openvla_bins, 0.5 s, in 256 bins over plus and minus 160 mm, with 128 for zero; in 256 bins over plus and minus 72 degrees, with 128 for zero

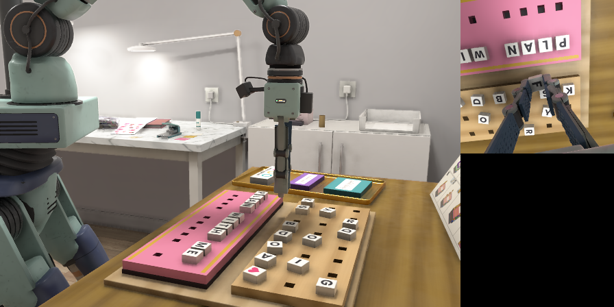R 98 50 868, 0 98 20, 24 -19 95, 22. Base. Camera 307, 0 -98 -20

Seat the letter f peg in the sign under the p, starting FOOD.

92 121 163 128 212 146 26 128 128 128
